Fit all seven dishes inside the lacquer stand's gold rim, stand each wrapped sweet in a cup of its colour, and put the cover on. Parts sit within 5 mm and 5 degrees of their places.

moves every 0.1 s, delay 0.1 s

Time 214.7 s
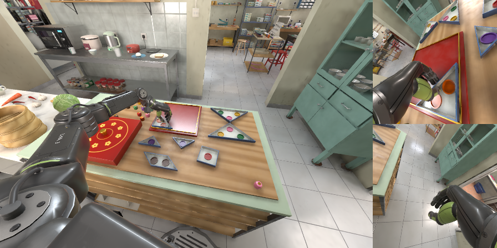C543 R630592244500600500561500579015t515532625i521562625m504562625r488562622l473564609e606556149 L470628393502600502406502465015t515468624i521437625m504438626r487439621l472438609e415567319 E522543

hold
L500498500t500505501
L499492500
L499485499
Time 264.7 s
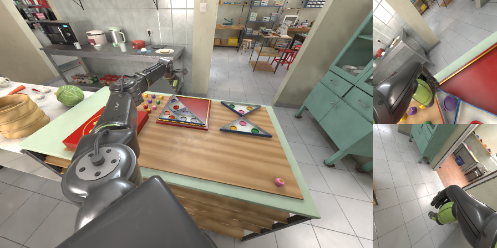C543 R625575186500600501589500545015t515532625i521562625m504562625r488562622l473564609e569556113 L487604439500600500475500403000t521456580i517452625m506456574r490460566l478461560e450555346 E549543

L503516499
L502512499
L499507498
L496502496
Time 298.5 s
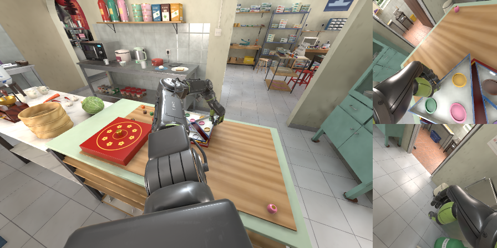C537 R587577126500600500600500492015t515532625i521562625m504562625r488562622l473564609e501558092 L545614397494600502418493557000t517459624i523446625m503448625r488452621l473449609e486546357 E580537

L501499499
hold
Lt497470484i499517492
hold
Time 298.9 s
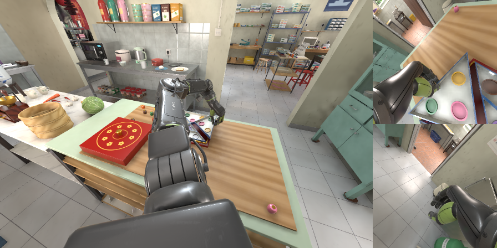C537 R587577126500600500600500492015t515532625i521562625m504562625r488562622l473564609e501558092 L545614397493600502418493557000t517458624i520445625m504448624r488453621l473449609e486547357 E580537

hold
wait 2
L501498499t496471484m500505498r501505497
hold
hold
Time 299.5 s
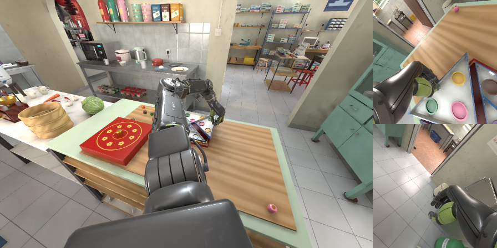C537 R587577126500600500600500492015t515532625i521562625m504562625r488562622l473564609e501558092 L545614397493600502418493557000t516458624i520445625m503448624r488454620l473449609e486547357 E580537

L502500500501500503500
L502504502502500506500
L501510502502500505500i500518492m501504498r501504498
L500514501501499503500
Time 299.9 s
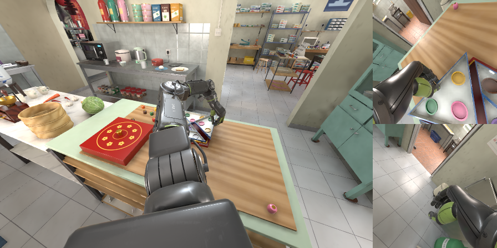C537 R587577126500600500600500492015t515532625i521562625m504562625r488562622l473564609e501558092 L545616398488599504418488556000t517459624i523445625m504448624r488453620l473449609e487552357 E580537

L497512501i497515494m501503499
L494507502t496468484i494506498r501507496
L492501503i495508497
L491499502i497515493m500504498
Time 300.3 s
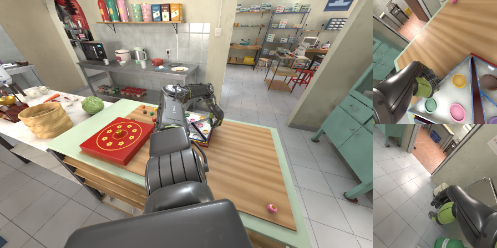C537 R587577126500600500600500492015t515532625i521562625m504562625r488562622l473564609e501558092 L543620399487599504418487556000t515459624i522444626m504448625r488453620l473449609e487553357 E580537

L492498502
L493498502t497471485i498518492r501505497
Li500519492
hold
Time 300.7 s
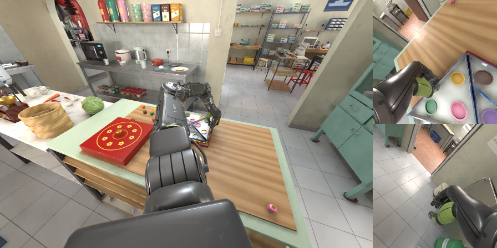C537 R587577126500600500600500492015t515532625i521562625m504562625r488562622l473564609e501558092 L540621400487599504418487556000t514459624i520444626m504448625r489453619l473449609e487551357 E580537

Lr500503498
Li498517492
hold
hold
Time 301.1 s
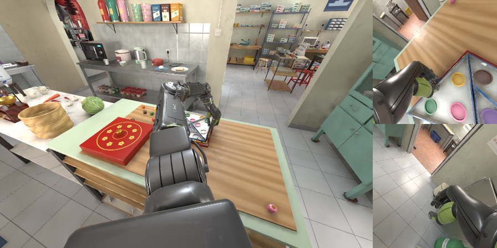C537 R587577126500600500600500492015t515532625i521562625m504562625r488562622l473564609e501558092 L540621400487599504418487556000t515459624i521445625m504448625r488453619l473449609e487551357 E580537

L500500499499501502500
L500502499498501502500
L501505498498500502500
L502505498
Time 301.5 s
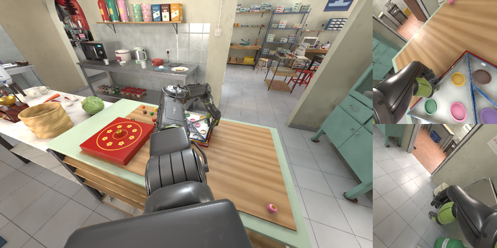C537 R587577126500600500600500492015t515532625i521562625m504562625r488562622l473564609e501558092 L539622400485599502419486556000t515459624i521445625m504448625r488453619l473449609e488555357 E580537

L502503498
Lt499471485m500503499
hold
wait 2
L500496499
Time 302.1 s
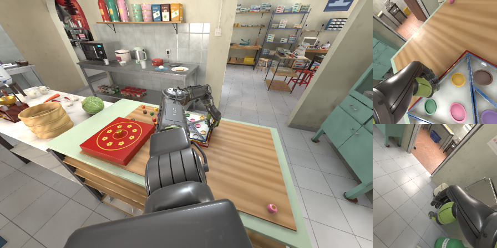C537 R587577126500600500600500492015t515532625i521562625m504562625r488562622l473564609e501558092 L540623400484599502419486556000t514459624i521445625m504448625r488453619l473449609e488556357 E580537

L500493499
L500493500500499500500
hold
L499499499500499500500
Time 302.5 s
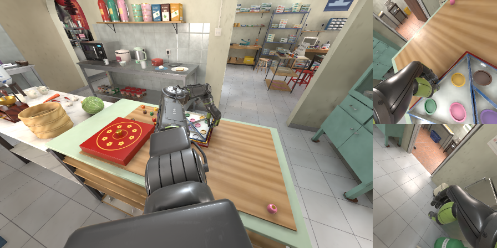C537 R587577126500600500600500492015t515532625i521562625m504562625r488562622l473564609e501558092 L540621400485599501418486556000t514459624i521445625m504448625r488453619l473449609e488555357 E580537

L500501499
L501503499
L502505499
hold
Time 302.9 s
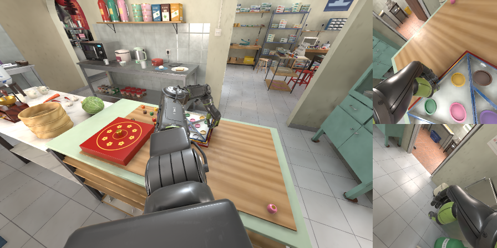C537 R587577126500600500600500492015t515532625i521562625m504562625r488562622l473564609e501558092 L540623400485599501418487555000t514459624i521445625m504448625r488453619l473449609e488556357 E580537

L502501499
hold
Lt500470485r501504497
hold
hold
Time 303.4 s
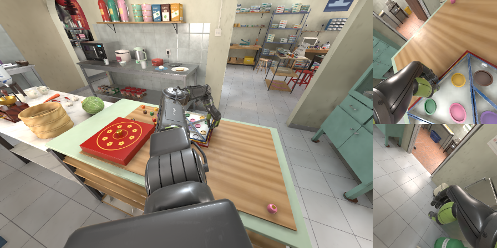C537 R587577126500600500600500492015t515532625i521562625m504562625r488562622l473564609e501558093 L540623400485599501418487555000t515459624i521445625m504448625r488453619l473449609e488556357 E580537

L501502499t500484494i499509497m500502500r500502499
Lt499500500i500501500m500501500r500500501
Lt500502500i500497500m500497500r500498501l500498500
Lt500503499i500495500m500495500r500496500l500495500
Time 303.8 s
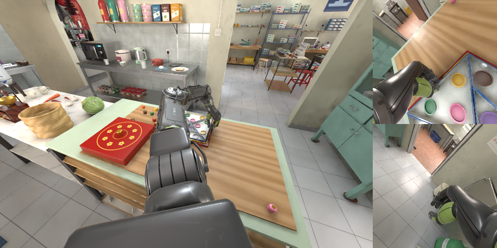C537 R587577126500600501600500492015t515532625i521562625m504562625r488562622l473564609e501558093 L540623400485599501418487555000t515462625i521446625m504448625r489452619l473449609e488556358 E580537

Lt500505499i500491500m500491500r500493500l500487500
Lt500506500i500490501m500489501r499491501l500490500
Li500489501m500489501r499490502
Lt500502501i500491502m501491502l500497500
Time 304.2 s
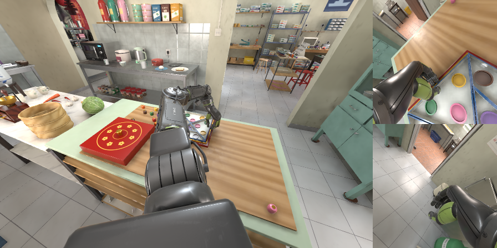C537 R587577126500600500600500492015t515532625i521562625m504562625r488562622l473564609e501558093 L540623400485599501418487555013t515467624i521439624m504439624r488444620l473437609e488556357 E580537

Li500499501m500499501r500496501
L502499499i500504500m500503500
L501494499i500505500
L500485499i500503500m500502500
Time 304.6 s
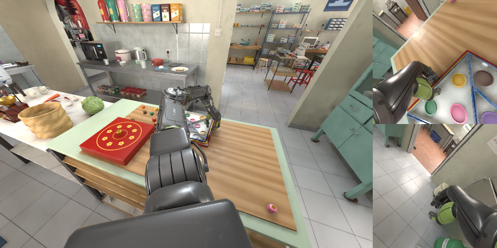C537 R587577126500600500600500492015t515532625i521562625m504562625r488562622l473564609e501558092 L540624400485599501418486555017t515469625i521436626m504436626r488438621l473435609e488556357 E580537

L500474500t500500499m500501500
L501464499500499500500
L501462499
L501469499
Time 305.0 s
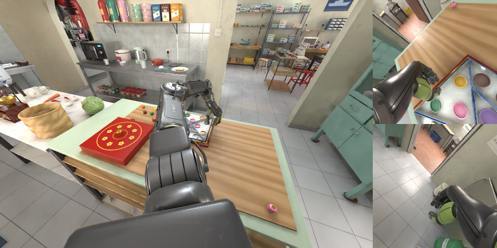C537 R587577126500600500600500492015t515532625i521562625m504562625r488562622l473564609e501558092 L540612400484599501417486555016t515468624i521438626m504438625r488438621l473435609e486547357 E580537

L500481499
hold
L501498499
hold
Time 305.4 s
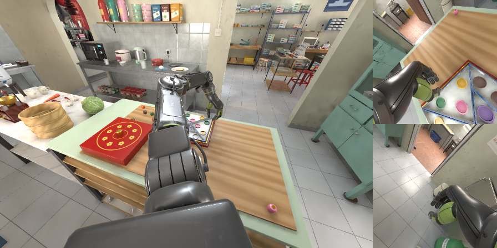C537 R587577126500600500600500492015t515532625i521562625m504562625r488562622l473564609e501558093 L540605400484599501417486555016t515469624i521438626m504438625r488438621l473435609e486546357 E580537

hold
hold
B499501500
B493504503
B482511508
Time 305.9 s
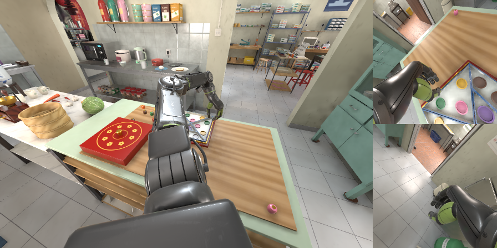C537 R586577126500600501600500492015t515532625i521562625m504562625r488562622l473564609e500558093 L539605400484599501417486555016t515469624i521438626m504438625r488438621l473435609e485546357 E580537

B470519513
B459525517
B452529520
L497500501500500499500 B450531521
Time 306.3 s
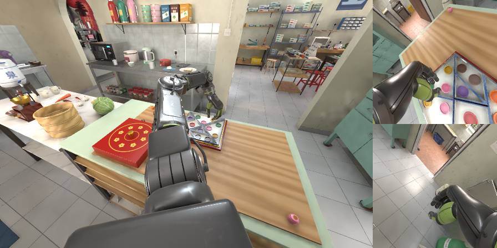C537 R586577126500600501600500492015t515532625i521562625m504562625r488562622l473564609e500558093 L539605400484599501417486555016t515469624i521438626m504438625r488438621l473435609e485545357 E580537

B452530520
B457526518
B466521515
B477514510
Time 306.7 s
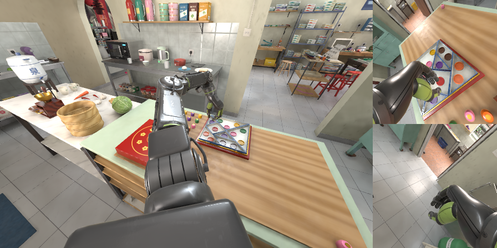C537 R587576125501600500600499492015t515532625i521562625m504562625r488562622l473564609e503558092 L541605399485599501417487555016t515469624i521438626m504438625r488438621l473435609e488545356 E580537

B489507504
B493505503
B486511507
B473520512
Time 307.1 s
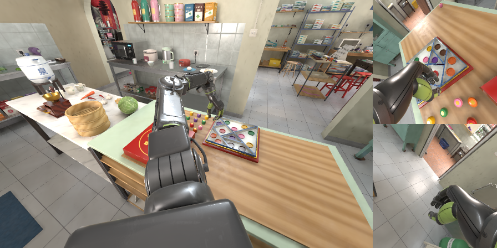C537 R587578126499600501600501492015t515532625i521562625m504562625r488562622l473564609e499558094 L540605400484599502418486555016t515469624i521438626m504438625r488438621l473435609e484546358 E580537

B462528516
B455533520
B452536521
B453535521
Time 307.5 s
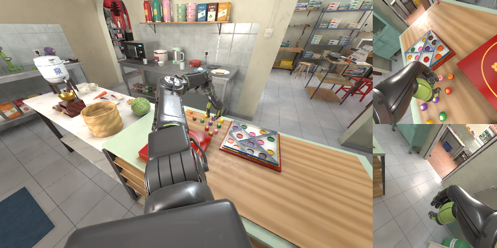C537 R586576126501600500600499492015t515532625i521562625m504562625r488562622l473564609e501558092 L540605400485599501417487555016t515469624i521438626m504438625r488438621l473435609e487545356 E580537

B458531519
B466525516
B476518511
B487510506
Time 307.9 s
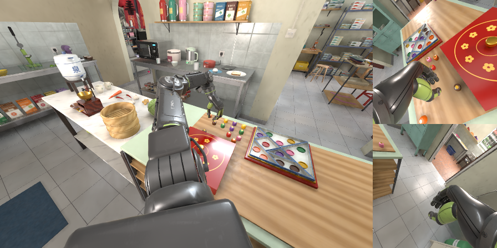C538 R587576125501600500600499492015t515532625i521562625m504562625r488562622l473564609e503558092 L541605399485599501417487555016t515469624i521438626m504438625r488438621l473435609e488545356 E580537

hold
hold
hold
hold
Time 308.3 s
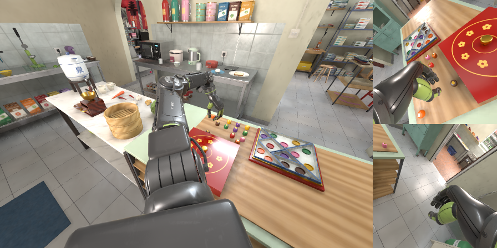C537 R587577126500600501600500492015t515532625i521562625m504562625r488562622l473564609e501558093 L540605400485599501417486555016t515469624i521438626m504438625r488438621l473435609e485546357 E580537

hold
hold
hold
hold
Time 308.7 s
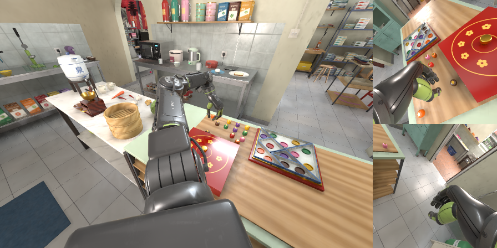C537 R587577126501600500600500492015t515532625i521562625m504562625r488562622l473564609e501558092 L540605400485599501417487555016t515469624i521438626m504438625r488438621l473435609e486546357 E580537

hold
E490499
E465499
E432499
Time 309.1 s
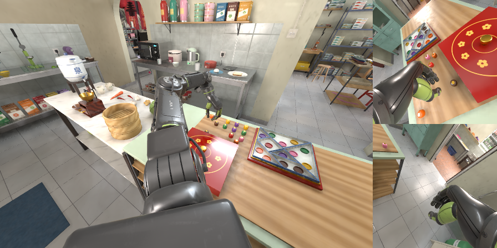C537 R591577130500600500600500496015t515532625i521562625m504562625r488562622l473564609e507558093 L532605401485599501415487551016t515469624i521438626m504438625r488438621l473435609e480546356 E577537

E404499
E392499
E401499
E429500
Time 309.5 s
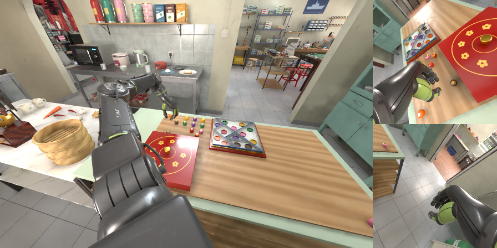C537 R621577174500600501593500537015t515532625i521562625m504562625r488562622l473564609e560558106 L457605399486599494402487512016t515469624i521438626m504438625r488438621l473435609e428546336 E553537

hold
hold
hold
hold
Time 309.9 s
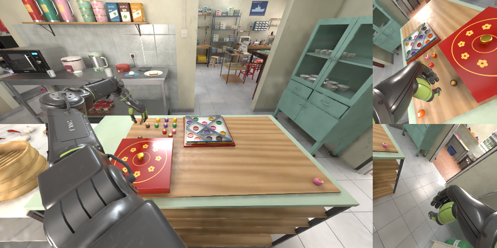C537 R627577191500600501587500549015t515532625i521562625m504562625r488562622l473564609e575558115 L434605391487599493401487499016t515469624i521438626m504438625r488438621l473435609e414546325 E546537

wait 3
Lt500501501i500497501
Lt500511503i501486503m500492502r500505497l500502499
Lt500527502i502472502m501477503r501518482l504514493
Lt501535499i502468499m502469502r502524461l506524477
Lt501532496i502472496m502470499r503514458l506522460
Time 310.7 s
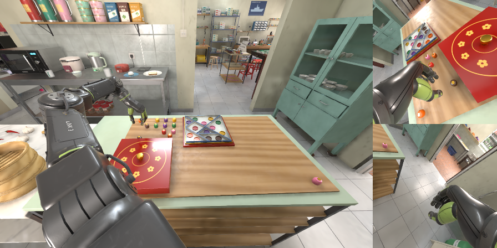C537 R627577191500600501587500549015t515532625i521562625m504562625r488562622l473564609e575558115 L434605391487599493401487499053t515487627i522416629m504422628r488453609l475445604e414546325 E546537

Lm502478496r501502467l502511463
Lm501487497l500500477
Lr500498494l500499494
Lr500500498l501500498
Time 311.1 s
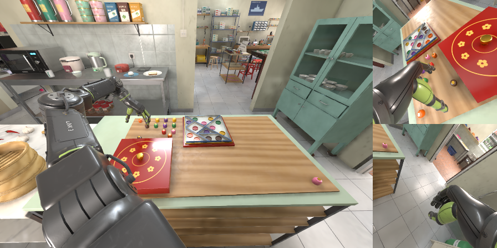C537 R627577191500600501587500549015t515532625i521562625m504562625r488562622l473564609e575558115 L434605391487599493401487499096t515512623i524395624m507394625r490460568l479461562e414546325 E546537

Ll500500498
hold
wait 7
L502501505500494500500t499486501i500512501m500510500
L504504512501486499500t499483501i500514501m500512500
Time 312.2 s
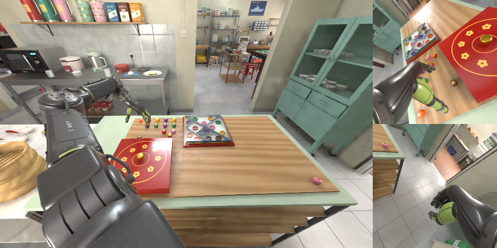C537 R627577191500600501587500549015t515532625i521562625m504562625r488562622l473564609e575558115 L434605392487599492401487495096t515509624i524398625m507396625r490460567l478461560e414546325 E546537

L507507520502475498500t500486501i500512500m500512500
L509509527503467498500t500487500i500511500m500512500
L509510531504462498500t500486500i500512500m500512500
L510511533504460498500t500487500i500512500m500512500
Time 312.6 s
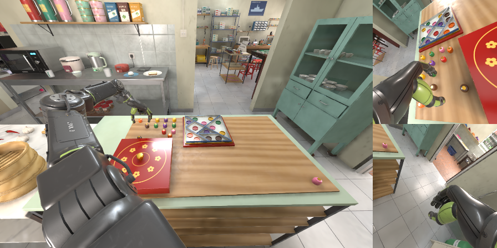C537 R627577191500600501587500549015t515532625i521562625m504562625r488562622l473564609e575558115 L438610402494599490413490452059t515489624i524416626m506413625r490460567l478461560e414547325 E546537

L511511533505459498500t500491500i500511500m500512500
L512511532505461499500t500498500i500505500m500507500e505499504
L510507525505470500500t500498500i500503500m500505500e505501505
L508505517504480500500i500502500m500501500r500500499e503505503
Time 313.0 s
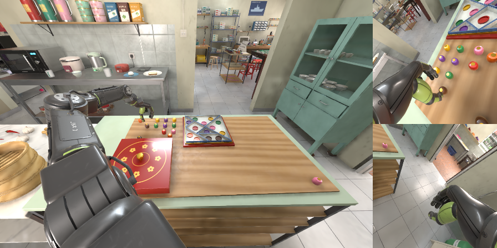C537 R627577191500600501587500549015t515532625i521562625m504562625r488562622l473564609e575558115 L442615415499600493451494413041t515481624i524426626m506424625r490460567l478461560e415547326 E546537

L506503514503485500500t501492499i500506499m500504499r500500498l501499498e504506504
L504503512502485500500t500498500i500502500m500502500r500500499l500500499e507499506
L504504512502485500500t500501500i500499500e512488508
L507503515503482500500r500500501l500500501
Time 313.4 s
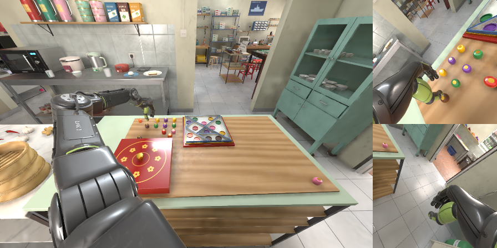C537 R627577191500600501587500549015t515532625i521562625m504562625r488562622l473564609e575558115 L443617420501600496472496404035t515478624i524429625m506427625r490460565l478461559e418547329 E546537

L509505520503476501500i500498500
L511507523503473501500
L511506520502477501500
L507504513502483500500
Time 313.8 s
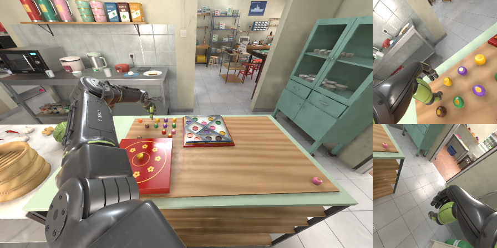C537 R627577191500600501587500549015t515532625i521562625m504562625r488562622l473564609e575558115 L446620429500600499508499400038t515480624i524427625m506427625r490460566l479461560e435539338 E546537

L503501506
hold
L499499500500499501500
hold
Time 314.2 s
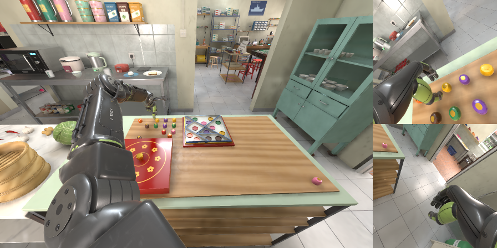C537 R627577191500600501587500549015t515532625i521562625m504562625r488562622l473564609e575558115 L447621431500600500516500401038t515480624i524427625m506427625r490460566l479461560e439539339 E546537

L500499500500500500500
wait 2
L500499499
hold
L501500499
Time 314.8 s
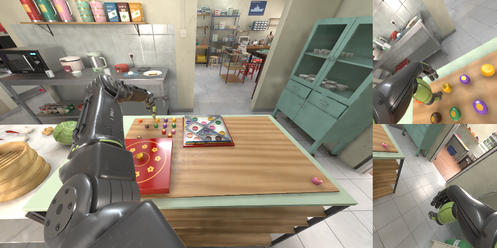C537 R627577191500600501587500549015t515532625i521562625m504562625r488562622l473564609e575558115 L447621431500600500516500401038t515480624i524427625m506427625r490460566l479461560e439539339 E546537

L503504499
L505509500
L504513500499501500500
L502514500t500495500i500505500m500505500
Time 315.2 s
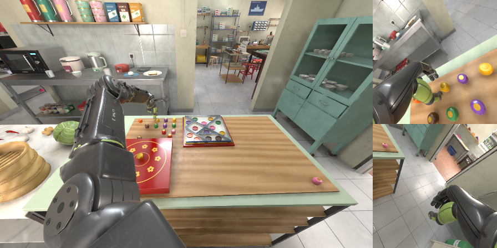C537 R627577191500600501587500549015t515532625i521562625m504562625r488562622l473564609e575558115 L448625431500600499515499401038t515480624i524427625m506427625r490460566l479461560e441541340 E546537

L500513500
L501509500t500495500i500505500m500505500
L501504499t500496500i500504500m500504500
Li500502500m500502500
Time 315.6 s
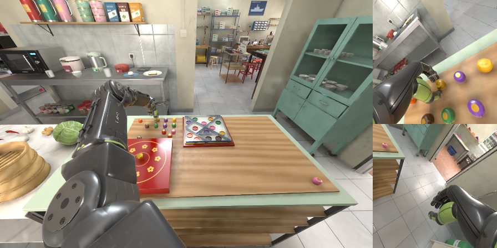C537 R627577191500600501587500549015t515532625i521562625m504562625r488562622l473564609e575558115 L448629430500600499515499401026t515474624i524433625m506433625r490460566l479461560e442544341 E546537

Lt501489497i499506498m500505498r500499498l500500498
Lt500496499i500502499m500502499r499500500l500500499
Lt500493498i500505499m500504499r500500497l500500498
Lr500500497l501500497
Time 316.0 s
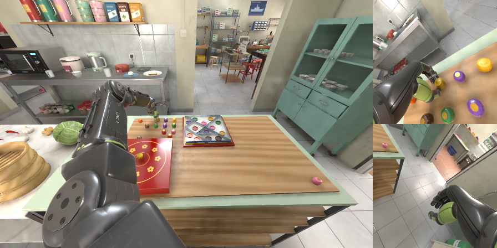C537 R627577191500600501587500549015t515532625i521562625m504562625r488562622l473564609e575558115 L448629430500600499515499401019t515470623i524434625m506437624r490460565l478461558e442544341 E546537

L500498500t501493499i499506499
L500493500t502494499m500501500r500500497l501499498
L500486500t502496499i499505499r500500497l501499498
L500477499t502499500i499504500m500499501l500500498
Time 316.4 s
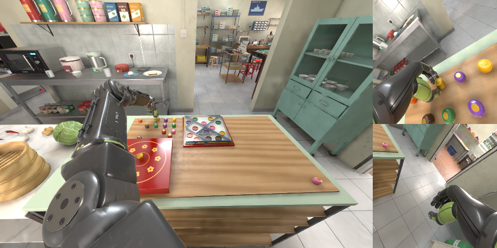C537 R627577191500600501587500549015t515532625i521562625m504562625r488562622l473564609e575558115 L448627431500600499515499401017t515469624i524434625m506439624r490460561l479460555e441542340 E546537

L500469499t501500500r500499498l500499498
L500465499t501500500i500503499r499499500l500499500e496480494
L500464499500499501500m500499500r499499501l500500501e497480493
L501464499t500499500i500501499r500500502l500501502e495483493
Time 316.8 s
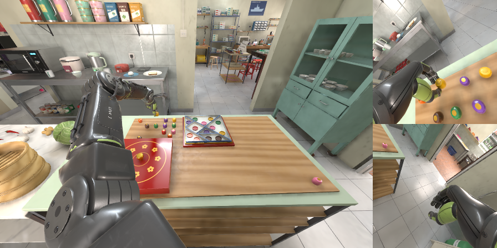C537 R627577191500600501587500549015t515532625i521562625m504562625r488562622l473564609e575558115 L448613431500600499515500401019t515471624i524436625m506438625r490459560l479459554e439534338 E546537

L500468499m500499500r500500503l500501502e495486493
L500476500t500499500l500501502
L501484500t501500500i500501500r500500502l501500502
L501492500t500501500i500499500m500498500r500501503l501501503
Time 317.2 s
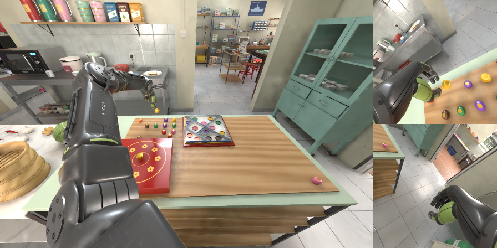C537 R627577191500600501587500549015t515532625i521562625m504562625r488562622l473564609e575558115 L448602431499600499515499401019t515471624i524436625m506437625r490459563l478461557e437530336 E546537

Lr500501503
L500499499r500500502l500500502
Lr500500501
hold
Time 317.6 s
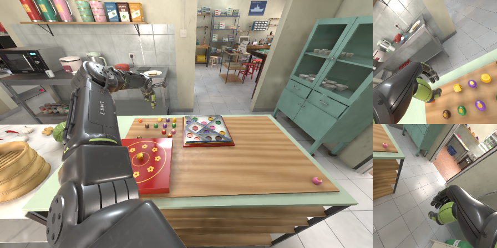C537 R627577191500600501587500549015t515532625i521562625m504562625r488562622l473564609e575558115 L448602430499600499515499401021t516471624i524435625m506435625r490460566l479461560e437529336 E546537

hold
R500499500 L501499500
Re504506502 L501498500e500504499
R501499500e507512503 Le499507498
R501499499e509515504 Le498510497
Re510515505 Le499511497
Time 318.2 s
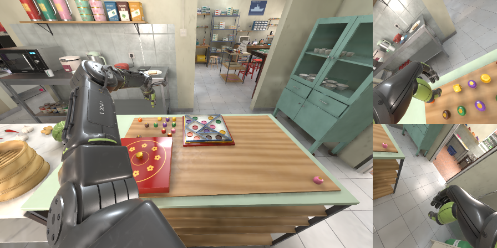C537 R627574191500600501587499549015t515532625i521562625m504562625r488562622l473564609e577559116 L448598430499600499515499401021t516471624i524435625m506435625r490460566l479461560e437529335 E546537

Re511517505 Le499512497
Re512516506 Le499512497
Re511515506 Le500512497
R501500500e511515506 Le500512497
